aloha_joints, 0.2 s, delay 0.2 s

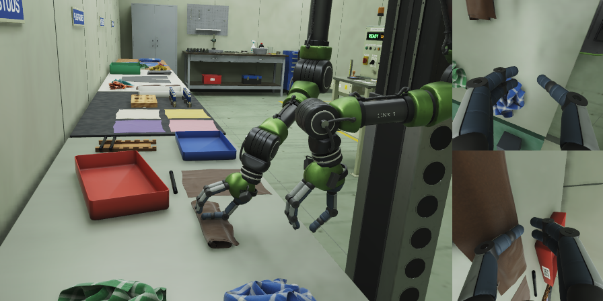R joints -44 -6 76 -14 -58 51, 449 -8 861, 84 0 -54, 54 0 84, 11, tips 0 -15 145, 12 13 147, -12 14 147. L joints -5 -31 114 2 -106 5, 259 205 922, 31 0 -95, -95 0 -31, 31, tips 0 24 146, 12 -23 146, -12 -23 146. Torso joints 832. Base. Camera 609 937 1316, -21 -93 -29, -98 21 4
[-0.086, -0.533, 1.994, 0.034, -1.844, 0.084, 0.24, 0.000, 0.024, 0.146, 0.012, -0.023, 0.146, -0.012, -0.023, 0.146, -0.770, -0.106, 1.318, -0.246, -1.006, 0.886, 0.09, 0.000, -0.015, 0.145, 0.012, 0.013, 0.147, -0.012, 0.014, 0.147, 0.832, 0.000, 0.000, 0.000]

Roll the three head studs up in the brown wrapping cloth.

[-0.086, -0.532, 1.994, 0.034, -1.844, 0.084, 0.24, 0.000, 0.025, 0.145, 0.012, -0.023, 0.146, -0.012, -0.023, 0.146, -0.735, -0.072, 1.277, -0.245, -0.987, 0.854, 0.10, 0.000, -0.017, 0.146, 0.012, 0.013, 0.146, -0.012, 0.014, 0.146, 0.832, 0.000, 0.000, 0.000]
